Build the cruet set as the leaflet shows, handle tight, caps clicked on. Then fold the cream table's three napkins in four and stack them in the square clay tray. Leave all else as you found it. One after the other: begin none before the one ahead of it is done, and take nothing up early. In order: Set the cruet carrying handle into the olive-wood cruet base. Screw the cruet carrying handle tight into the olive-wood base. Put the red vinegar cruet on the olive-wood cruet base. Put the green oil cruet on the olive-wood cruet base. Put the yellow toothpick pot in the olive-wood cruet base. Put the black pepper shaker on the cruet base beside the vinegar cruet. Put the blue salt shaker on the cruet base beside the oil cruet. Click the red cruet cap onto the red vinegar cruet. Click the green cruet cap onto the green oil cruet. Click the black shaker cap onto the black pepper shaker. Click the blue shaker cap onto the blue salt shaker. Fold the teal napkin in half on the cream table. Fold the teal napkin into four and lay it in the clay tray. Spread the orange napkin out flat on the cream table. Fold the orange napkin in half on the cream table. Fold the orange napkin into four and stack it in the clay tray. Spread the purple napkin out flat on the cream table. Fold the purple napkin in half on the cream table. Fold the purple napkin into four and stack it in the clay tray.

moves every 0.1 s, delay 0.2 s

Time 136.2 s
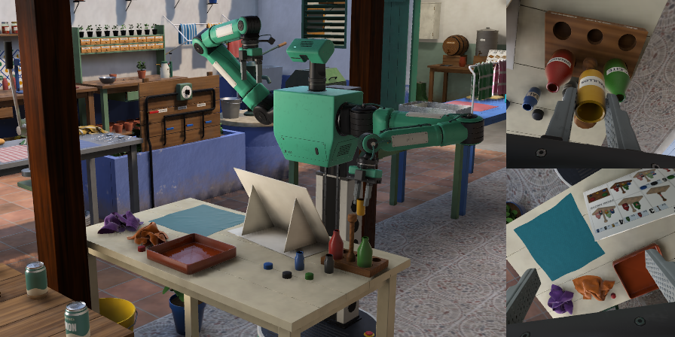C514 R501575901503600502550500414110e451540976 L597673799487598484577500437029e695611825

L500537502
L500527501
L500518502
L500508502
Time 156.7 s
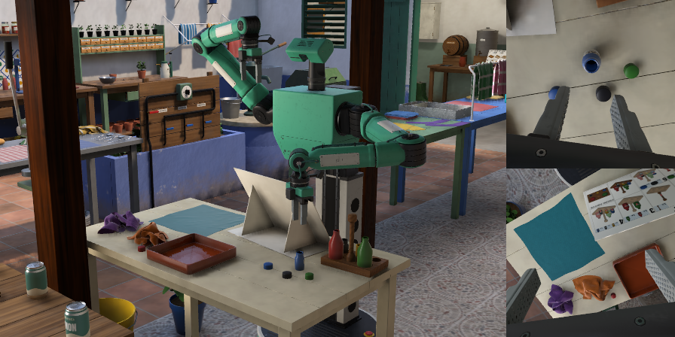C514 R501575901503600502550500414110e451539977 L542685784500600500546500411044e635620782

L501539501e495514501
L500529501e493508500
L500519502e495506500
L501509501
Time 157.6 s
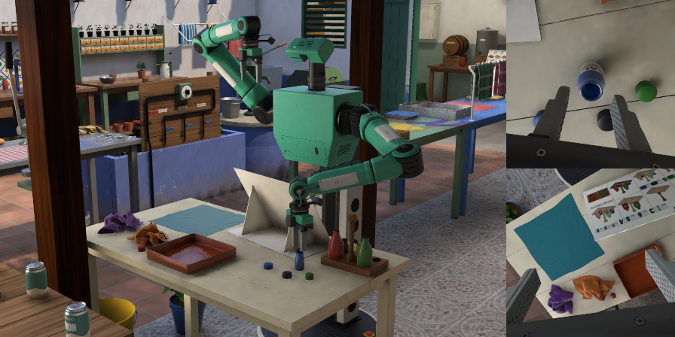C514 R501575901503600502550500414110e451539977 L542707784500600500546500411044e633629782

L501507501
L501509501
L501510501
L501509501
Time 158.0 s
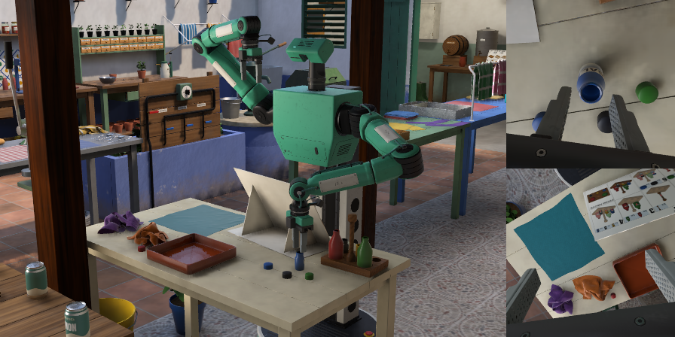C514 R501575901503600502550500414110e451539977 L542709784500600500545500411041e632630782

L501506501
L500504501499500500497
hold
L500500501500500500500
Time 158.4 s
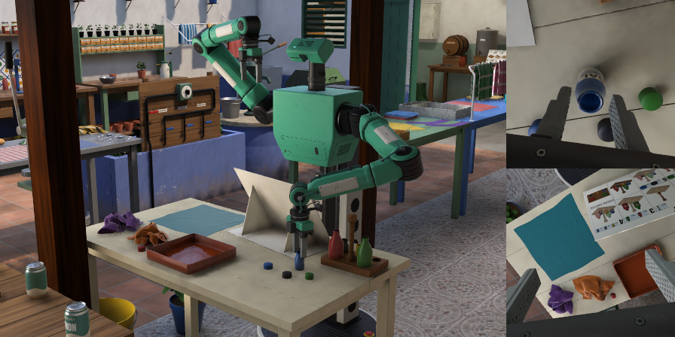C514 R501575901503600502550500414110e451539977 L543713784500600500545500411041e632631783

hold
hold
hold
hold
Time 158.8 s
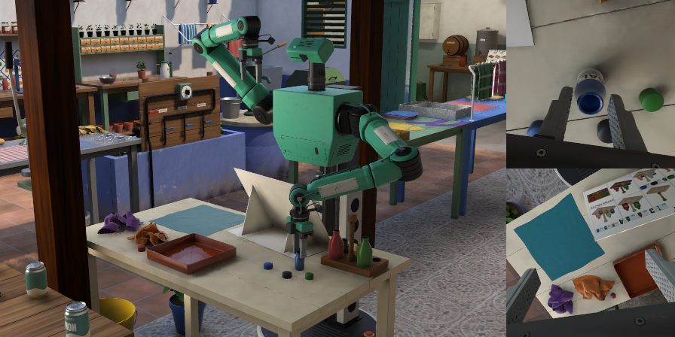C514 R501575901503600502550500414110e451539977 L542714784500600500545500411038e632632783

L500499501500500500463
hold
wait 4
L501491501
L501481501
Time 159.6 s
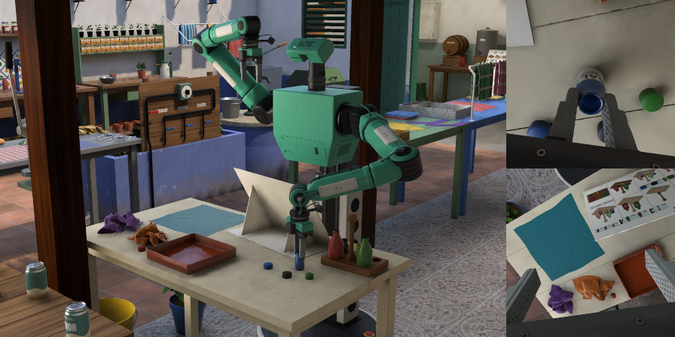C514 R501575901503600502550500414110e451539977 L542714783500600500545500411025e632632783

L500469501
L500462501
L501457501
L502455501e504481498
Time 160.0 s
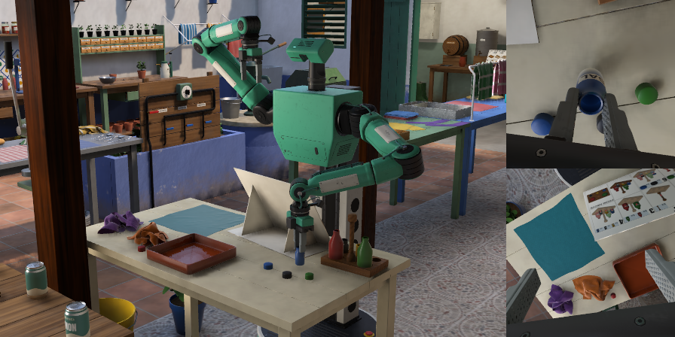C514 R501575901503600502550500414110e451539977 L542707784500600500545500411025e633629782

L506455501500499500500
L512457501500498500500
L520460502500496499500
L526463503500494499500
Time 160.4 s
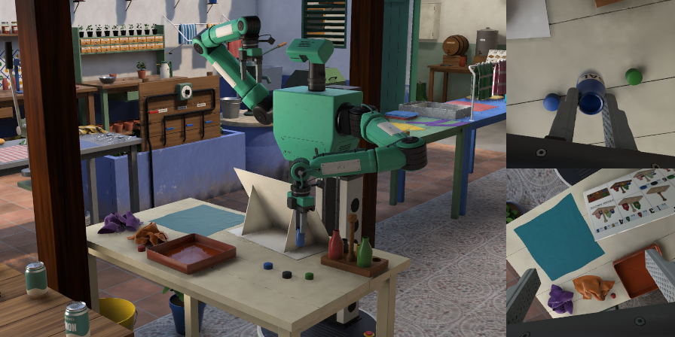C514 R501575901503600502550500414110e451540976 L544689784500600500546500411025e636622782

L530466503500493500500
L531467503500492500500
L532467503500492500500
L532468503500493499500
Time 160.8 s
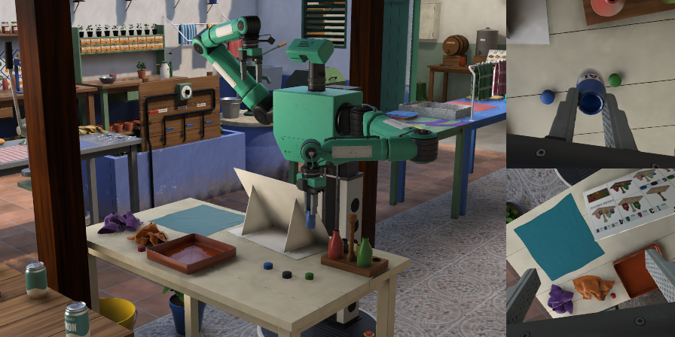C514 R501575901503600502550500414110e451540976 L554673784500600499552500415025e647617785

L535473503500493499500
L538478504500492500500
L542487504500492500500
L544494504500492500500
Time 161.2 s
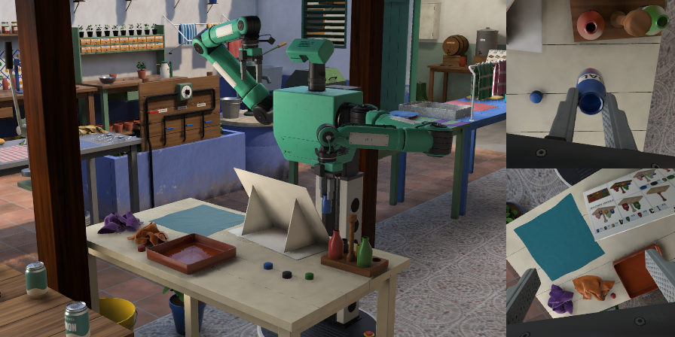C514 R501575901503600502550500414110e451540976 L567661785500600499561499421025e660613791

L544498503501492499500
L544499503501493499500
L544500503500493500500
L544501504500492500500
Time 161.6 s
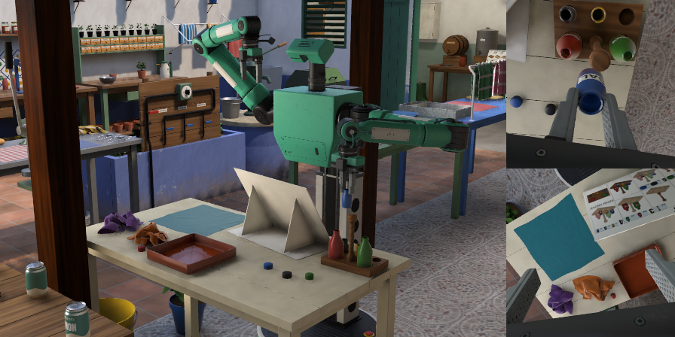C514 R501575901503600502550500414110e451540976 L585658787500600500570500429025e677612803

L542508504500492500500
L537517504500493499500
L524529503
Re500499499 L511538502e506500509
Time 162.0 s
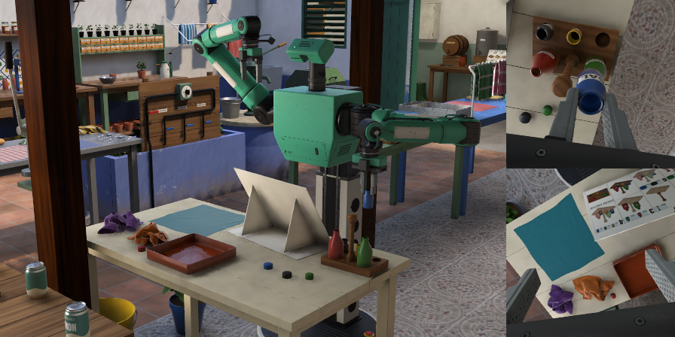C514 R501575901503600502550500414110e451540976 L604659788500600500577500437025e691611819

L503543501
L500543501
L500543502
L500542502
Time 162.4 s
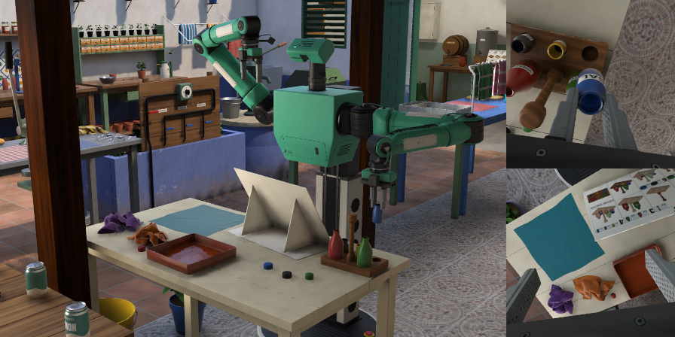C514 R501575901503600502550500414110e451540976 L610675788501600500579500439025e695610824

L501539502499499501500
L500535502
L500526501
L500517501500500500500
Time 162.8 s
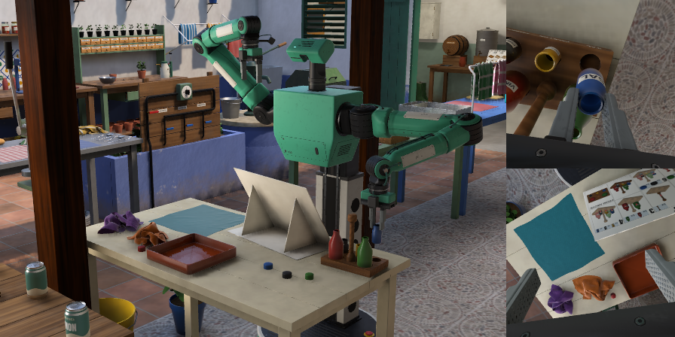C514 R501575901503600502550500414110e451540976 L610693788501600500580500440025e693610821

L500508501
hold
hold
L500498502
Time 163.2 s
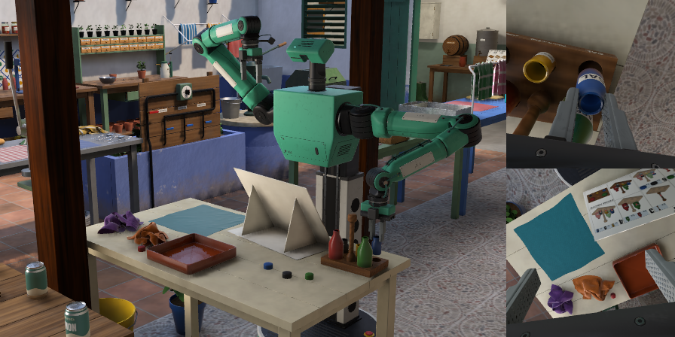C514 R501575900503600502550500414110e451540976 L610702788500600500580500440025e691610818

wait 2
L500500501
L500502501
L500504501
L500504501
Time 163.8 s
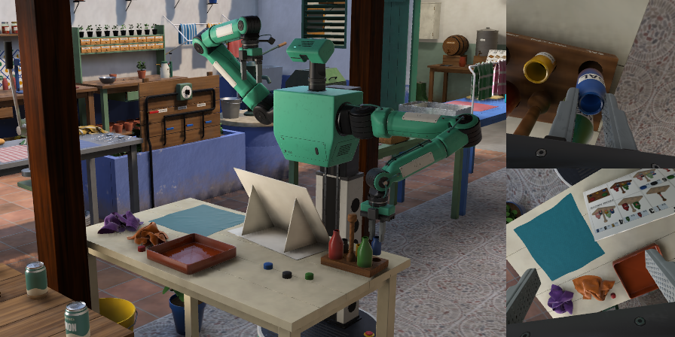C514 R501575901503600502550500414110e451540976 L610702788500600500580500440025e691610818

L500504501
L500504502
L500504502
L501504501
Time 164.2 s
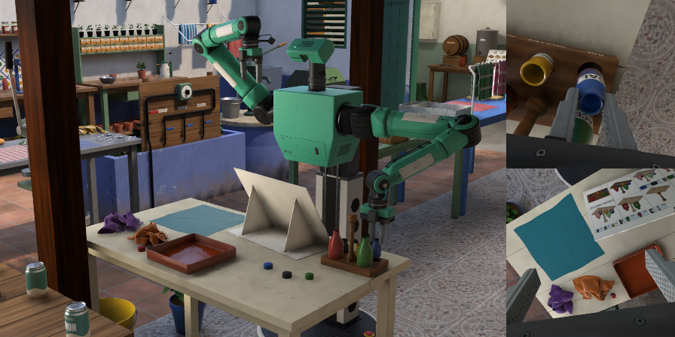C514 R501575901503600502550500414110e451540976 L610704788500600500580500440025e690610817

L501504501
L500504501
L499504501
L500504501
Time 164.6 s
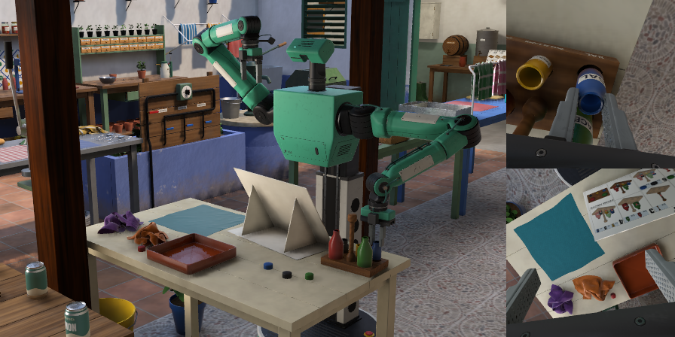C514 R501575901503600502550500414110e451540976 L610706788500600500580500440025e689611816

L500504501
L500504502
L500504502
L500505501
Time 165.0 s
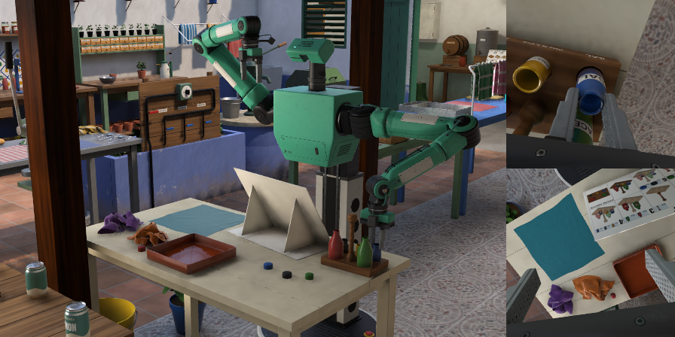C514 R501575901503600502550500414110e451540976 L610709788500600500580500440025e689611815

L500504501
L500504501
L500504501
L500504501
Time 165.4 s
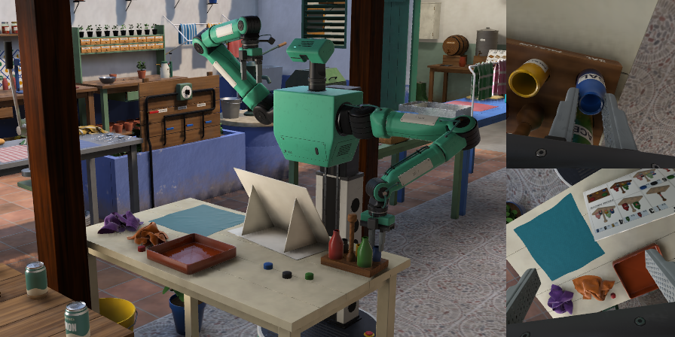C514 R501575900503600502550500414110e451540976 L610711788500600500580500440025e688611814

L500499501
hold
hold
hold
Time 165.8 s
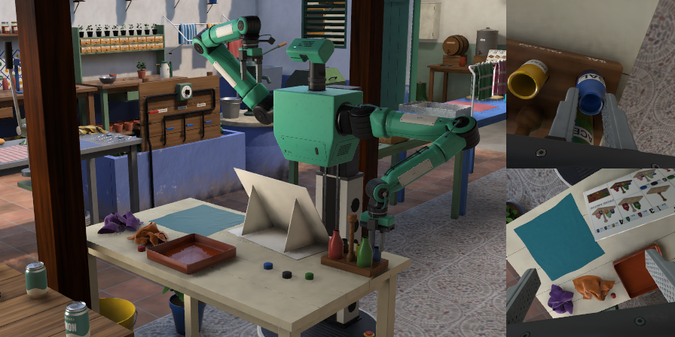C514 R501575901503600502550500414110e451539976 L610711788500600500580500440025e688612814

hold
hold
L500499501500500500513
hold
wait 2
